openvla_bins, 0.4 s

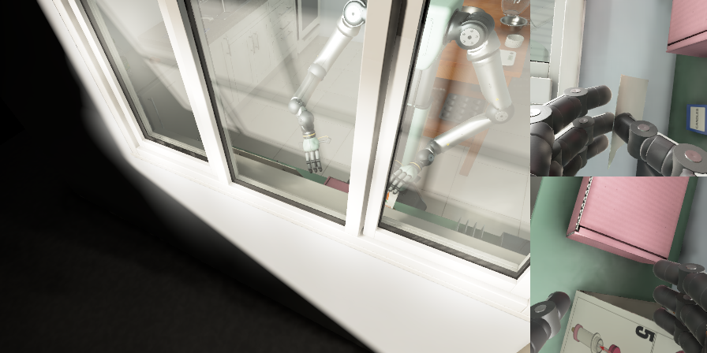R 245 -48 1686, 24 93 27, -21 33 -92, 69, tips 0 -50 145, 23 37 147, 0 37 147, -23 37 147. L 547 59 1520, -74 61 -26, 17 55 82, 0, tips 0 5 142, 23 -15 146, 0 -8 145, -23 -15 146. Base. Camera 1365, -11 -68 -72

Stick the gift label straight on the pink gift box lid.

128 128 128 128 128 128 72 128 137 128 128 117 128 128 117 128 128 117 128 59 105 156 131 127 131 0 128 128 128 128 128 128 128 128 128 128 128 128 128 128 128
